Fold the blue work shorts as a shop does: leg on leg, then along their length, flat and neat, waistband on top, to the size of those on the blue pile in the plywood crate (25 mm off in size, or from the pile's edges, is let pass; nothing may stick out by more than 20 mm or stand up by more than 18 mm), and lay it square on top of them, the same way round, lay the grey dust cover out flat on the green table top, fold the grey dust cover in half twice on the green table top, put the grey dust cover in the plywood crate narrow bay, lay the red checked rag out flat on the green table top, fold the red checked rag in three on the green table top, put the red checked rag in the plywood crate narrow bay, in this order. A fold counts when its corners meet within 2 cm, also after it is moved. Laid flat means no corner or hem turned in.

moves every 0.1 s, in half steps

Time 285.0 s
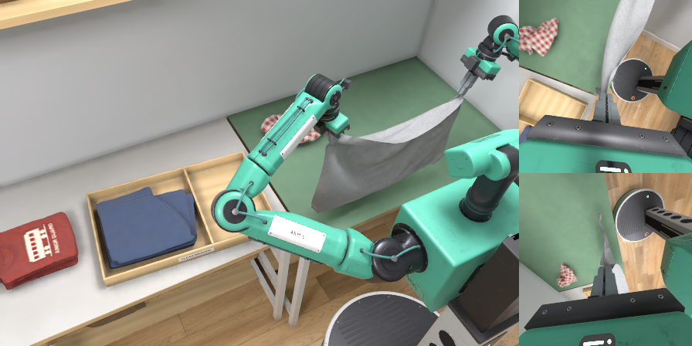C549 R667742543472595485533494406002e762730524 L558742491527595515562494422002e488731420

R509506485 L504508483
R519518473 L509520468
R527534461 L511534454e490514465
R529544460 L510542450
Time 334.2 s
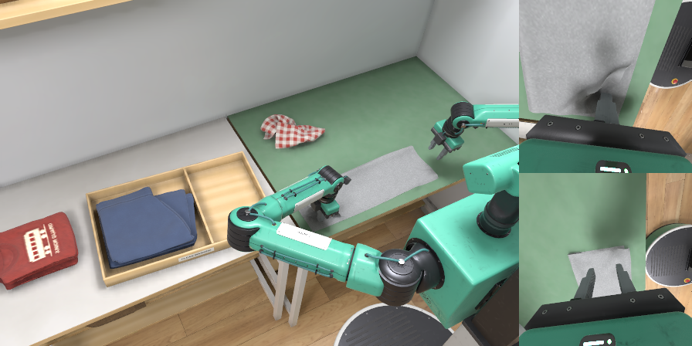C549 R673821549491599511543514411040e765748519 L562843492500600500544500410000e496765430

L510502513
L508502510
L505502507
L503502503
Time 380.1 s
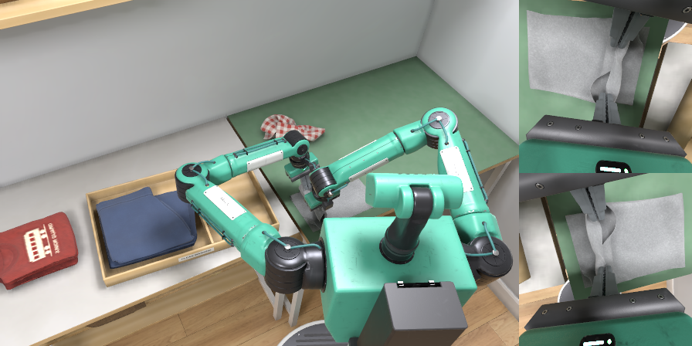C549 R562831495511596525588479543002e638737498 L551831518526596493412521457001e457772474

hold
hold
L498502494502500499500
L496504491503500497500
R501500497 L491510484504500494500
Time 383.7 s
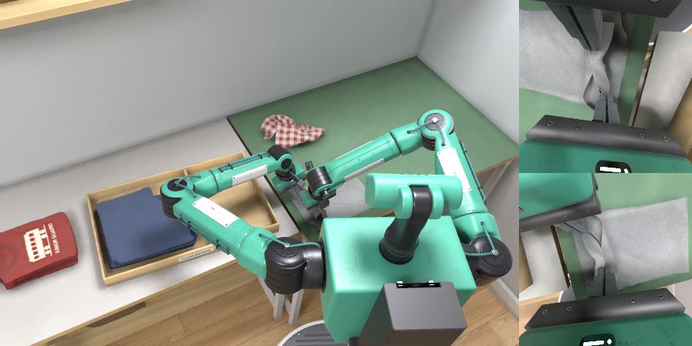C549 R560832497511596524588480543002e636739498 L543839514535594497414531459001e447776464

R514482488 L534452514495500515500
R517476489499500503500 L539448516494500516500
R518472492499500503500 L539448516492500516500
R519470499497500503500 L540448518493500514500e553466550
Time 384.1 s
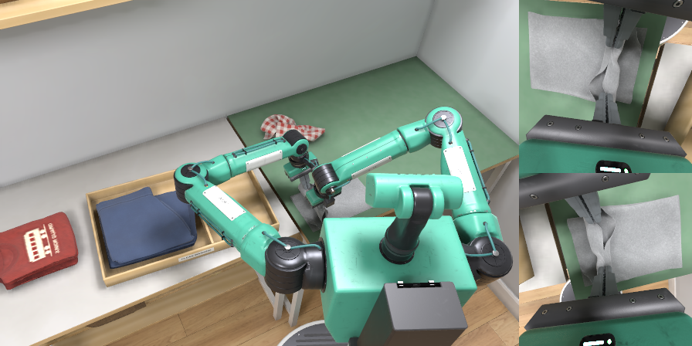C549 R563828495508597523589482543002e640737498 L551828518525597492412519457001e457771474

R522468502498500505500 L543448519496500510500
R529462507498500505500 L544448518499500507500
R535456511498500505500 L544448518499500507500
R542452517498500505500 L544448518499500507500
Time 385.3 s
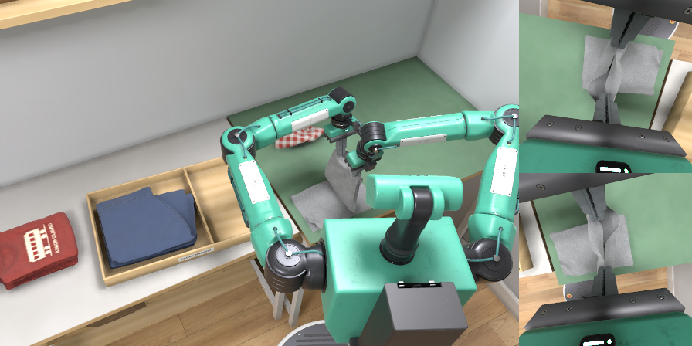C549 R590799508497598518590495544002e680725488 L579798532512598487410505457001e490753493

R558446526499500503500 L556446525500500504500
R562446529499500503500 L563446526500500504500
R563448528499500503500 L565448527499500503500
R562446529499500503500 L561448527499500503500
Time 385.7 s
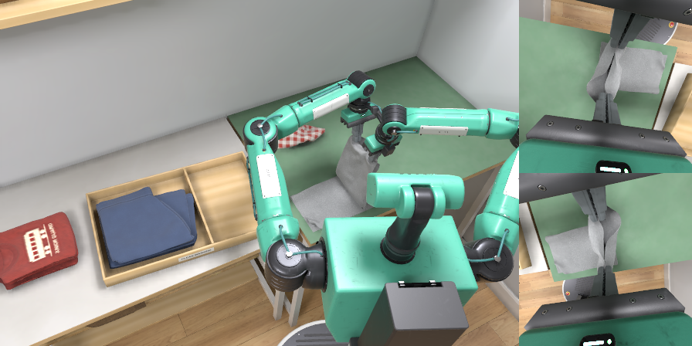C549 R601789514495598517590497544002e693723482 L590789537510598485410503457001e507747497

R558450526499500503500 L556450525
R544460518 L545460520499500503500
R534470514498500501500 L535472516
R518496508498500501500 L518496508501500502500
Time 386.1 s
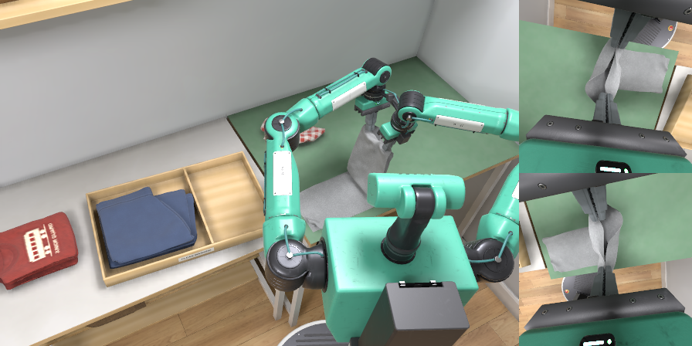C549 R613780519493599516590500544002e702723476 L602780542508598484410501457001e522742497

R506522504e506510500 L505522502e514506503
R497546499e499514507 L496546500
R492558497501500497500 L492558497501500497500
R485560491502500495500 L485560491502500495500
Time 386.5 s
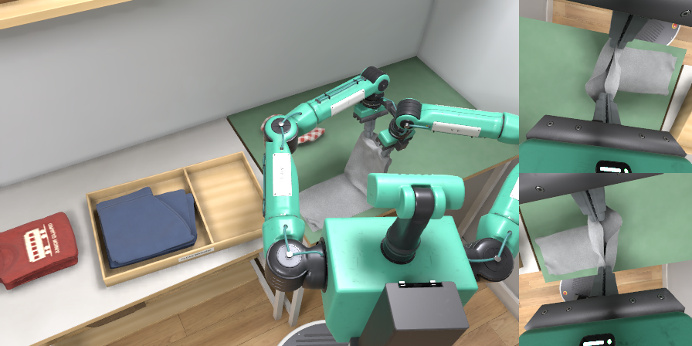C549 R612791519494599516590499544002e702726477 L601790542509598485410502457001e521746497

R475554487504500494500 L475554487502500495500
R464550480504500494500 L462550481504500494500
R456548477504500494500 L456548477504500494500
R448546474502500495500 L451546475502500495500e435528494
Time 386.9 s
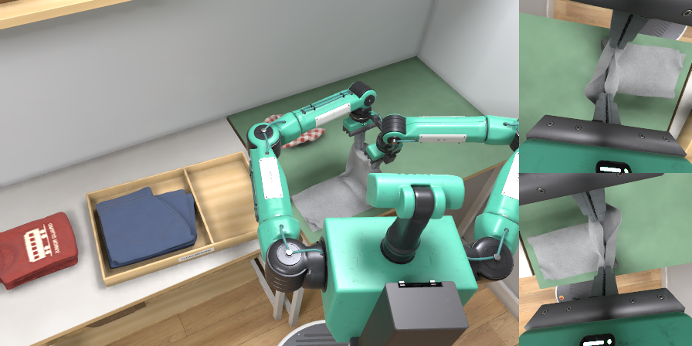C549 R605801515498598519590493543002e695729483 L594801539513598488410507457001e509753497

R445546471502500495500 L445544473502500495500e428526489
R442544470504500494500e432508535 L440542471501500493500e422526485
R442542470504500494500e429508534 L440542471501500493500
R441538472502500495500e429506534 L443538472502500495500
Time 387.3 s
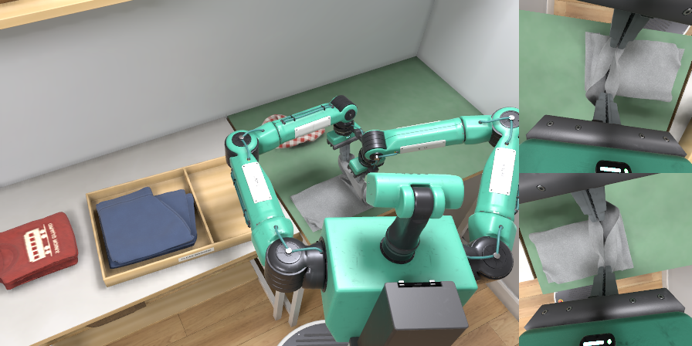C549 R593811509503598521589488543002e682729490 L582811533518598489410511457001e493758494

R445544471502500495500 L445542473502500495500
R448540474504500494500 L449540476503500492500
R451538475503500492500 L451538475503500492500
R453538474503500492500 L451536475505500491500
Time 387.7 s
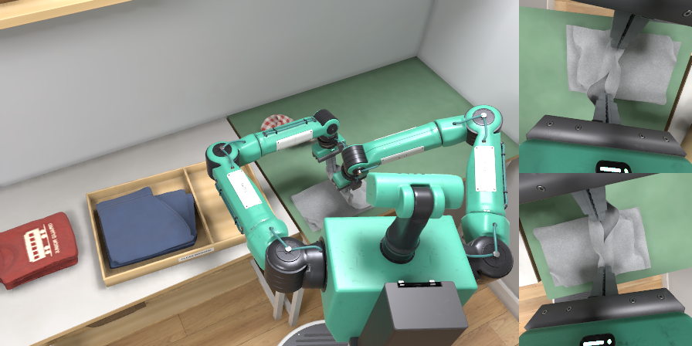C549 R582820504508597523589483543002e666732495 L571819528523597492411517457001e479764489

R453536474505500491500 L451536475505500491500
R452536472505500491500 L451536475505500491500
R450534473505500491500 L450536473503500492500
R448534474503500492500 L448534474503500492500
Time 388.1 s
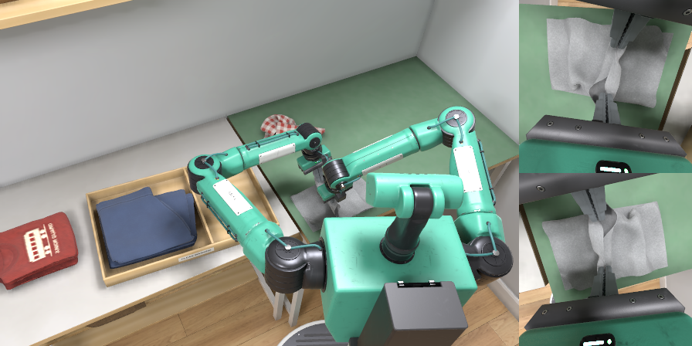C549 R572827499514596526587476542002e650736498 L561827523529596495413524458001e466770481

R450532473503500492500 L451532475503500492500e446514459
R454530473503500492500 L454528478503500492500
R460524477504500494500 L459522480504500494500
R470516484502500495500 L470516484504500494500
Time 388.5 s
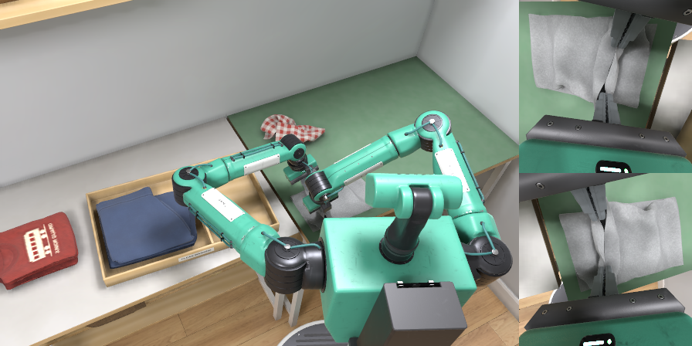C549 R563833495519594528586471541002e634741498 L552833519533594497414529459001e455773472

R479510487503500497500 L480512489
R492506492 L491504493
L498500496
hold
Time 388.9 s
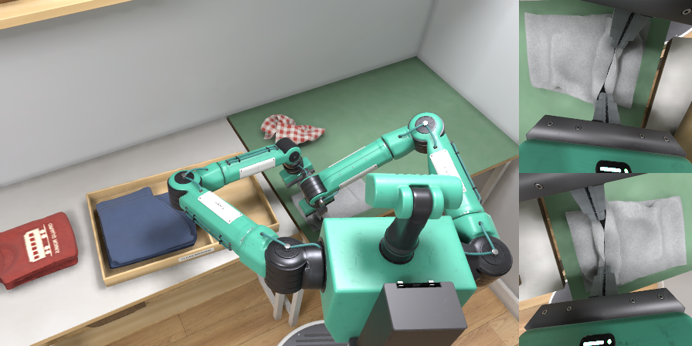C549 R560835494520594529586469541002e630742498 L549835517535594497414531459001e452774469

R501498497
hold
L500498496
R500498496 L497500493502500499500
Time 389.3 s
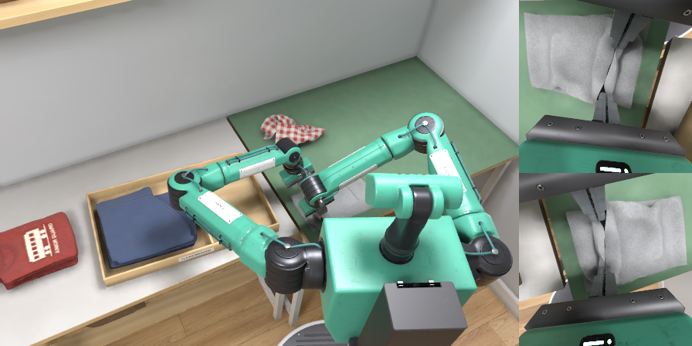C549 R560835494520594529586469541002e629742498 L549835517535594498414531459001e452774469

R501500493 L493504488501500497500
R500502489 L490508480501500497500
R500502489 L488512477503500497500
R498502490 L488514477503500497500
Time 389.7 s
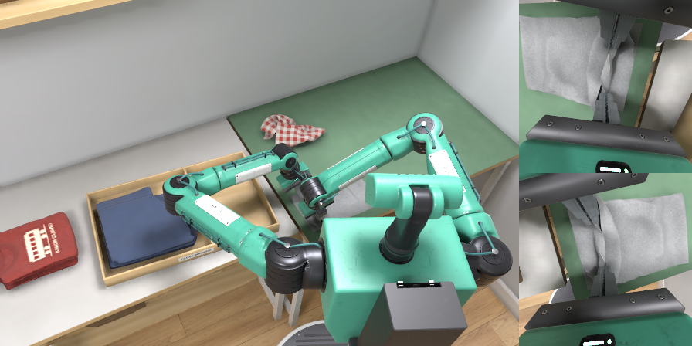C549 R560835492520594529586469541002e629742498 L546837513537593499415533459001e449775466

R501502491 L489516479
R501504493 L491518482499500498500
R502502495 L493516488
R500502496 L496512491
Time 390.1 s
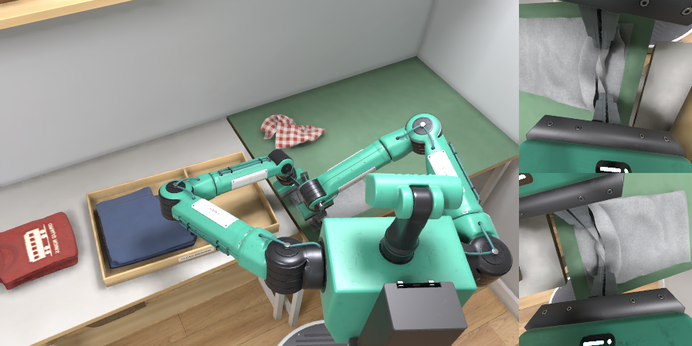C549 R559836491520594529586469541002e628743498 L544840511538592499415534459001e446777462

L500508494
L500502496
hold
hold
hold
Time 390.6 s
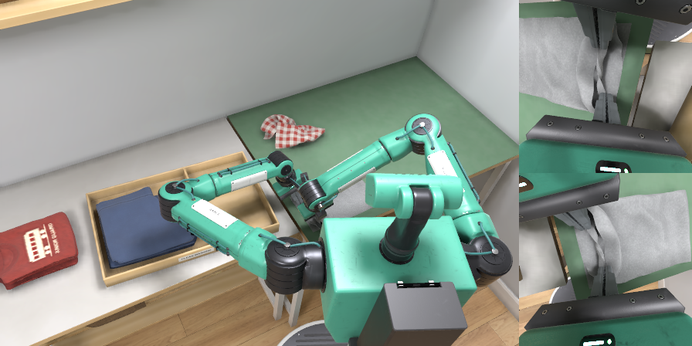C549 R559837491520594529586469541002e628743498 L544841510538593499415534459001e446777462

hold
L502500499
R502498499 L502502499
R501498502 L501502502
R499498503 L497500503
R498498505 L496500506
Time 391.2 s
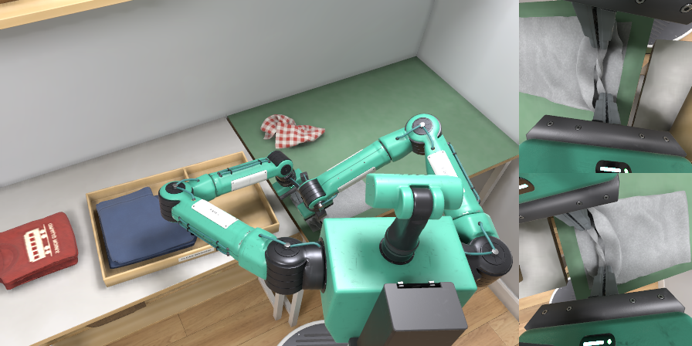C549 R559837491520594529586469541002e628743498 L544841510538592499415534459001e446777462

R499498507 L495502509
R497498508 L494502511
R497498508 L492502512
R497498508 L493502509
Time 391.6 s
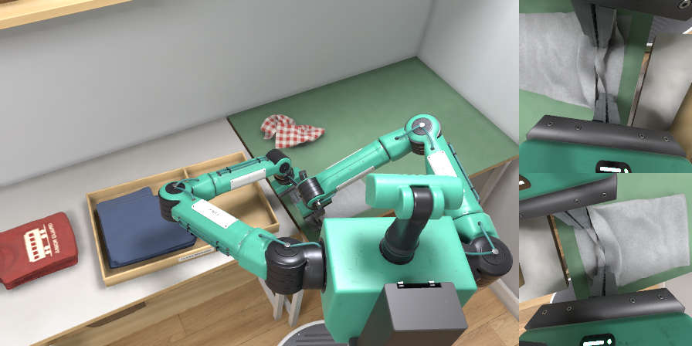C549 R558836493520594529586469541002e627744498 L542841512538592499415534459001e446777462

R498498505 L494502507
hold
hold
hold
L498498501
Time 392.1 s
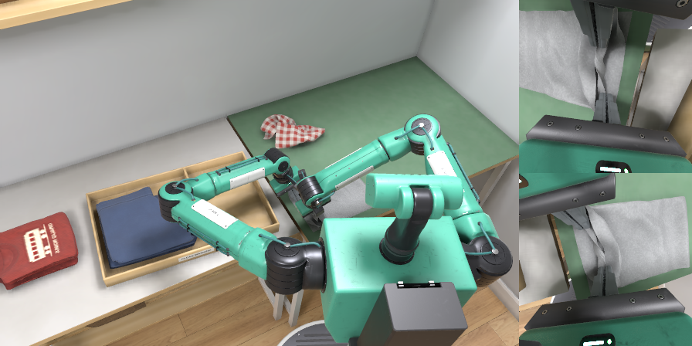C549 R558837494520594529586469541002e627744498 L542841513538592498415534459001e446777461

L496496500
L493496499
L495494498
L497494499
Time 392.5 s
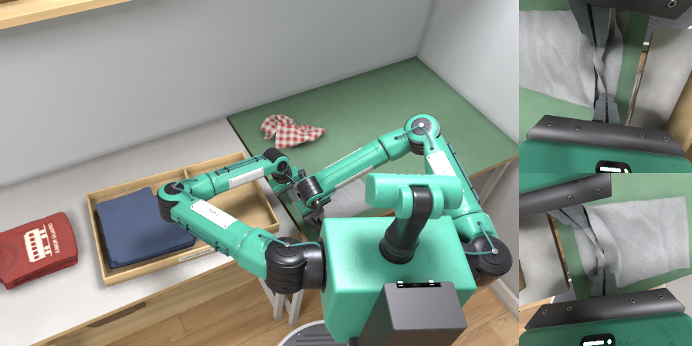C549 R557837494520594529586469541002e627744498 L540841513538592498415534459001e445777461

hold
hold
L500498500503500501512
hold
